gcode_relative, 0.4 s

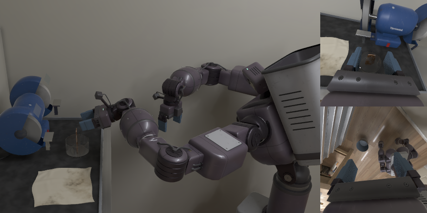R 531 246 47, 0 0 -100, 0 -100 0, 94. L 691 593 141, 68 66 -31, 70 -72 0, 58. Camera -371 1509 947, 54 -70 -47, -78 -62 5

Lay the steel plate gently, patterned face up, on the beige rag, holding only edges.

T2 G91 G1 X-1.1 Y-0.7 Z-31.6 A9.8 B-10.1 C-1.2 S58.0
